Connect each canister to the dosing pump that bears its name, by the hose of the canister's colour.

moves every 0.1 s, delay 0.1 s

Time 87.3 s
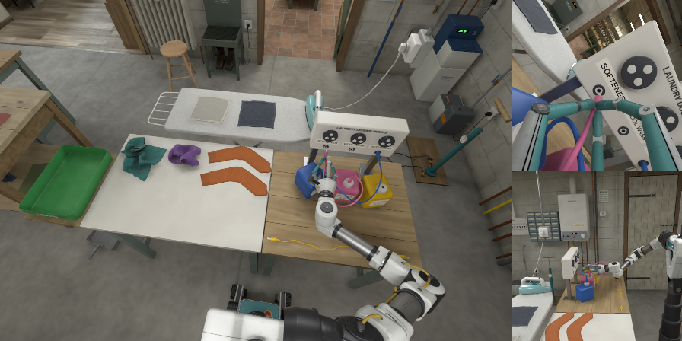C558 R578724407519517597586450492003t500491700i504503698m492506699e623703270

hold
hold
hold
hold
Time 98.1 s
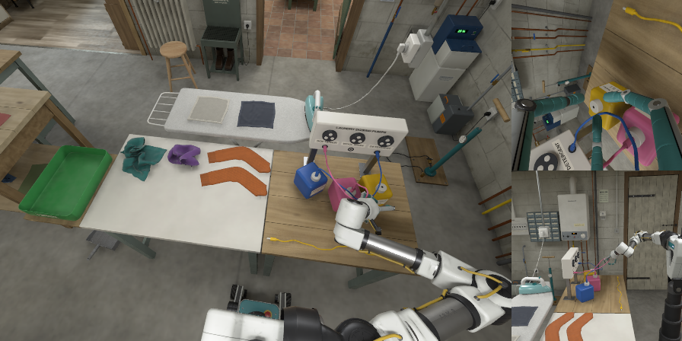C558 R622721345568566532427563527030t500476700i519509700m484510699e640664262

R529530460488507497500t500504500i498501500
R530536459488509498500
R529542462488509498500t500501500
R527547464487509497500
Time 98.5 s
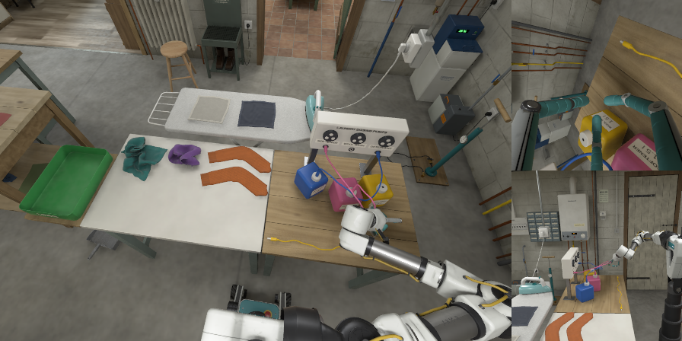C558 R632732332572568517430568523027t500480700i517510700m482511699e642665256

R526550464487508497500e500508493
R525553464487507496500e499510497
R525556466487505496500m507496500e497512502
R525559468487504495500m511494500
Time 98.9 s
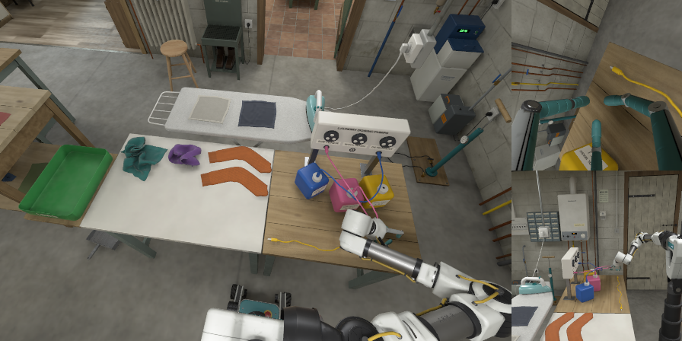C558 R640747322576565498436575519034t500481700i517510700m473515700e642669257

R524558471489502495500m515492499
R522554476491501495500m518492499
R513540489495499496500m504498499
R504527498496500497500m497502500
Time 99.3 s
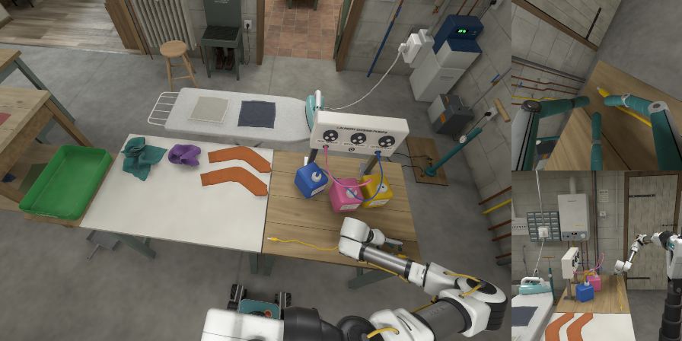C557 R647764315579560488441580512022t500481700i517510700m488507699e638675262

R499514501
R498505500499500499500m497502500
hold
hold
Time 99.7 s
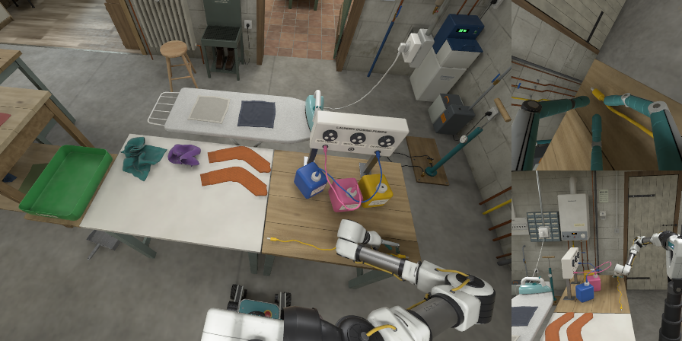C557 R647768315580559486442581510025t500481700i517510700m484509699e637678264

hold
hold
hold
R502502499500499500500
